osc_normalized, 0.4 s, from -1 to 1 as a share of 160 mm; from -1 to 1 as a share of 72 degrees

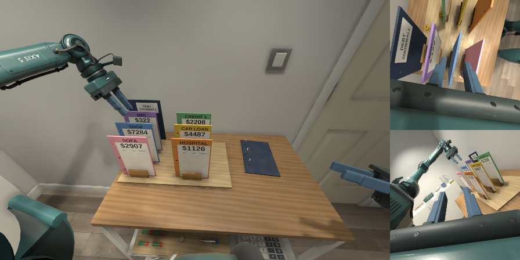R 407 -230 1066, 9 99 7, 91 -5 -41, 32. L 481 399 1081, 11 -44 -89, -97 -24 0, 32. Base. Head 17 37. Camera 112 26 1336, 76 24 -60, 30 -96 0

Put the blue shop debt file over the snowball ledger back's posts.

[0.000, 0.000, 0.000, 0.000, 0.000, 0.000, 0.41, -0.017, -0.019, -0.266, 0.000, 0.000, 0.000, 0.41, 0.000, 0.000, 0.000, 0.000, 0.000]
